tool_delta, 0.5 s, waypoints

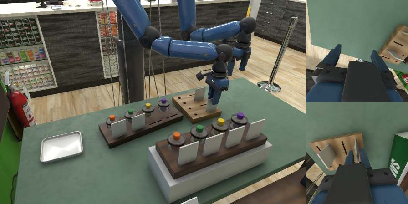R 281 518 776, 0 100 0, 41 0 -91, 22. L 430 454 954, 0 100 0, -83 0 -56, 94. Base. Camera 1466, 1 56 83, 100 -1 0

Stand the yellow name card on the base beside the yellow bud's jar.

R500499500500500501478 L500500500 B500500500
